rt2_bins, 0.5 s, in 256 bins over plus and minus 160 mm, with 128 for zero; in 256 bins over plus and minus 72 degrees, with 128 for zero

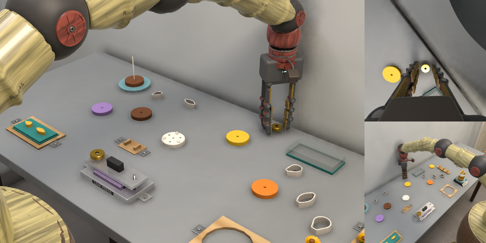R 846 32 25, -1 0 -100, 83 -56 -1, 38. Base. Camera -143 -642 737, 60 61 -51, 70 -71 -3

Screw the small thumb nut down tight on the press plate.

0 128 128 128 128 128 129 216 128 128 128
